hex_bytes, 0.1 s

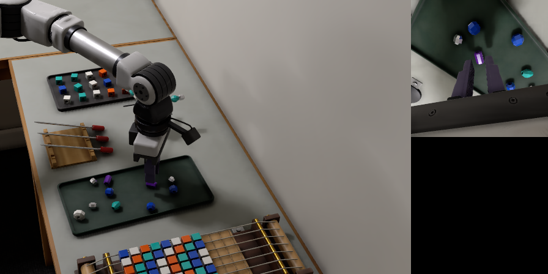R -47 884 947, 1 100 0, -21 0 -98, 19. Base. Camera 930, 5 64 77, 100 -7 0

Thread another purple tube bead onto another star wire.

8008008007FC7FA803D3D800800800
